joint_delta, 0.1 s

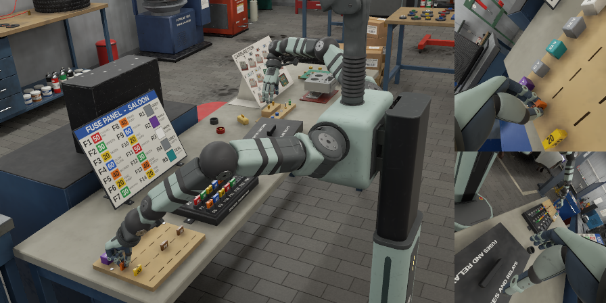R joints 123 40 11 45 4 -96 -125, 520 -426 196, 0 0 -100, -14 99 0, 81, tips 13 -10 103, 18 89 104, 3 90 105, -11 90 102. L joints 125 57 4 75 2 -13 -57, 534 528 21, 0 0 -100, -100 -2 0, 5, tips 13 -29 105, 20 -46 106, 6 -47 106, -8 -33 55. Torso joints 720. Base. Camera -356 1321 920, 48 -75 -44, -86 -51 -6

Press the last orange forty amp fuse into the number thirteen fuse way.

R501500499501500500500500 L559497474521525489497495t502484494i498506497m499506496r500500497
